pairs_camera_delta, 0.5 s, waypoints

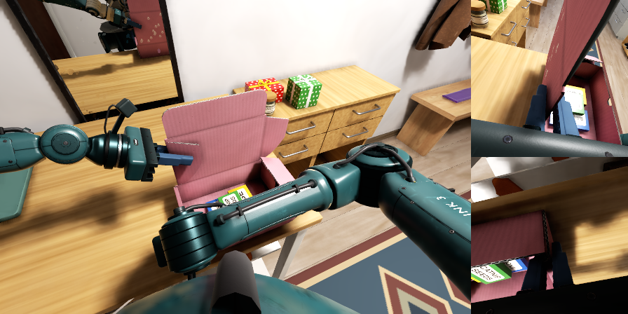R -97 175 470, -18 33 92, -92 28 -28, 9. L -110 1 483, 81 9 58, 39 65 -65, 10. Base. Head 0 45. Camera 1312, 0 -71 -71

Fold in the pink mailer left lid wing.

R: position x=+0 y=+0 z=+0 rotation rx=+0.0 ry=-0.5 rz=-0.3 grip=+17 | L: position x=+2 y=+0 z=+1 rotation rx=+0.0 ry=+0.1 rz=+0.0 grip=-5 | base forward=+0 left=+0 turn_left=+0.0 | head pan=-0.1 tilt=+0.0
